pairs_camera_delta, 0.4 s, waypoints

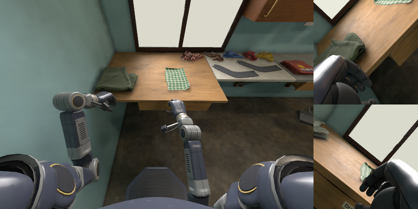R 89 22 650, -10 6 99, -14 -99 4, 21, tips 15 29 125, 21 65 126, 4 65 125, -13 65 121, -28 68 109. L -252 14 592, 2 55 84, -26 81 -52, 21, tips 15 -29 124, 21 -65 126, 4 -65 125, -12 -65 121, -28 -67 109. Base. Head 0 52. Camera 1347, 0 -62 -79

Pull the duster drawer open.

R: position x=+4 y=+8 z=+11 rotation rx=+3.4 ry=+0.2 rz=+1.0 grip=+12 thumb thumb_x=+0 thumb_y=-9 thumb_z=+0 index index_x=+0 index_y=+8 index_z=+0 middle middle_x=+0 middle_y=+8 middle_z=+0 ring ring_x=+0 ring_y=+8 ring_z=+0 little little_x=+0 little_y=+8 little_z=+0 | L: position x=+0 y=+0 z=+1 rotation rx=-0.1 ry=+0.0 rz=+0.0 grip=-1 thumb thumb_x=+0 thumb_y=+0 thumb_z=+0 index index_x=+0 index_y=+0 index_z=+0 middle middle_x=+0 middle_y=+0 middle_z=+0 ring ring_x=+0 ring_y=+0 ring_z=+0 little little_x=+0 little_y=+0 little_z=+1 | base forward=+0 left=+0 turn_left=+0.0
